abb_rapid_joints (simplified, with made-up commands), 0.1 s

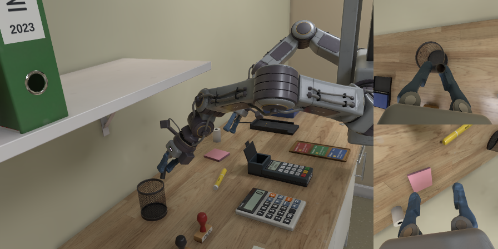R joints 122 14 39 96 14 -7 3, 483 -36 126, 36 45 -82, -1 88 48, 60. L joints 123 43 40 90 44 10 109, 543 347 150, 61 18 -77, -27 -87 -41, 14. Torso joints 561. Base. Camera 76 1038 603, 45 -81 -36, -89 -46 -8
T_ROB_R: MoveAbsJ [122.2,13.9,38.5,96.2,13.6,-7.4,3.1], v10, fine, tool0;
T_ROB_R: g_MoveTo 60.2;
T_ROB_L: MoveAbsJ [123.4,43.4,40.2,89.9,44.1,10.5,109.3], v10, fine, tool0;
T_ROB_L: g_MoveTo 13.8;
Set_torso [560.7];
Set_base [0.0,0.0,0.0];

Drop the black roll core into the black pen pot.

T_ROB_R: MoveAbsJ [122.4,12.7,29.5,86.8,12.0,-16.7,-13.8], v400, fine, tool0;
T_ROB_L: MoveAbsJ [122.2,45.0,38.7,85.0,40.3,10.0,105.2], v200, fine, tool0;
T_ROB_L: g_MoveTo 10.4;
Set_base [-0.1,-0.1,0.0];
